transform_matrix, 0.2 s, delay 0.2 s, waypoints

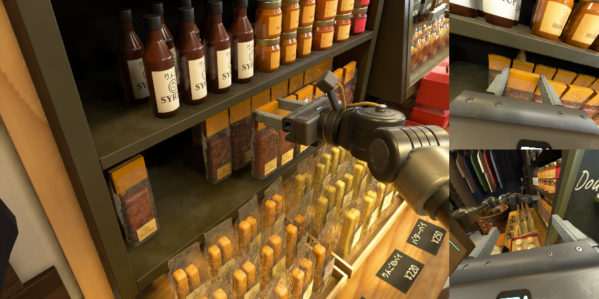R 480 -76 260, 6 100 -7, 100 -6 5, 110. L 632 465 171, 99 0 -12, 0 -100 0, 61. Camera 266 942 476, 61 -57 -55, -71 -71 -4
right matrix: -0.041 0.997 0.064 0.480 0.072 -0.061 0.996 -0.076 0.997 0.045 -0.070 0.260; gripper: 0.110
left matrix: 0.120 -0.004 0.993 0.632 0.000 -1.000 -0.004 0.465 0.993 0.000 -0.120 0.171; gripper: 0.061

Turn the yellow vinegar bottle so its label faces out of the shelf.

left matrix: 0.121 -0.003 0.993 0.627 -0.001 -1.000 -0.003 0.465 0.993 -0.001 -0.121 0.172; gripper: 0.051
